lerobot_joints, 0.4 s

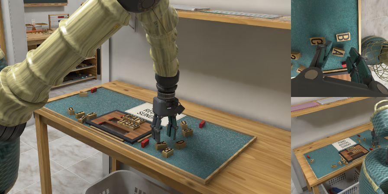R joints 155 39 8 121 -56 -50 144, 603 -365 75, 0 -1 -100, -94 34 0, 52. Torso joints 501. Camera -206 -1054 601, 67 66 -34, 71 -70 4
{"j1.pos": 155.4, "j2.pos": 39.4, "j3.pos": 8.0, "j4.pos": 121.3, "j5.pos": -56.0, "j6.pos": -50.0, "j7.pos": 143.9, "grip.pos": 47, "t1.pos": 501.3}

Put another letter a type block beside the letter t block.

{"j1.pos": 154.8, "j2.pos": 39.1, "j3.pos": 7.9, "j4.pos": 121.4, "j5.pos": -56.2, "j6.pos": -49.2, "j7.pos": 144.1, "grip.pos": 47, "t1.pos": 501.3}
